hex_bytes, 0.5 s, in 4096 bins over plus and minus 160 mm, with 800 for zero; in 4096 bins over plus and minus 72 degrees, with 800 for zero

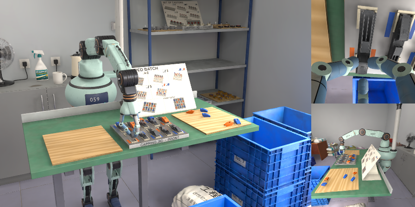R -113 540 1340, 4 100 -2, 100 -4 1, 27, tips 0 -16 146, 12 9 147, -30 17 147. Base. Camera 603, 0 29 96, 100 1 0

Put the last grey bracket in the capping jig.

8097F58E57FC807801E9C800800800800800800800800800800800800
